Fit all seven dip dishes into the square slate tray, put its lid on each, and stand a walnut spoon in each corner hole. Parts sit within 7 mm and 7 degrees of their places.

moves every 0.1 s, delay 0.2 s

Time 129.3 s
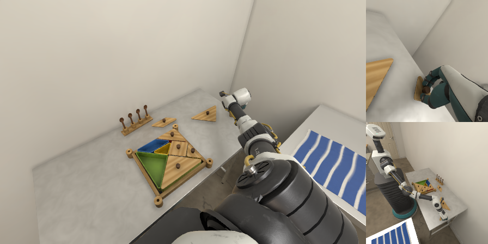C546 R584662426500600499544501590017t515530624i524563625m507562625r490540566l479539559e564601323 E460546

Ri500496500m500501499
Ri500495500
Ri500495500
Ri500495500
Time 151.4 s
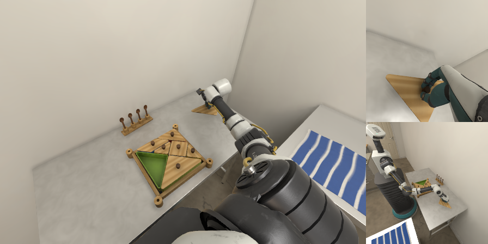C546 R541648424500600500489500599009t516533624i524556625m506559625r490542556l478542551e562605321 E460546

R474488463500483500500
R467487455500478500500
R463487451499475500500
R461487450499474500500
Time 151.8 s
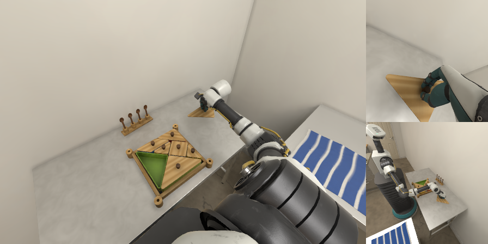C546 R532644412500600501469500595009t516533624i524556625m506559625r490542556l478542551e571604316 E460546

R460487449499474500500
R460487449499474500500
R460488449500474500500
R460492449500474500500
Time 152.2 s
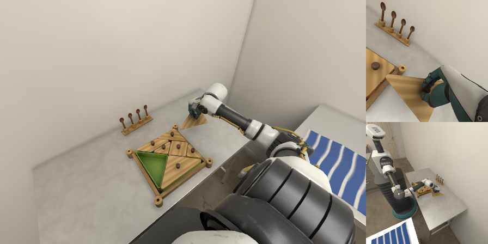C546 R516640392501600500437500577009t516533624i524556625m506559625r490542556l478542551e583599312 E460546

R460496448499474500500
R460498449499474500500
R459498449499474500500
R459498450499474500500
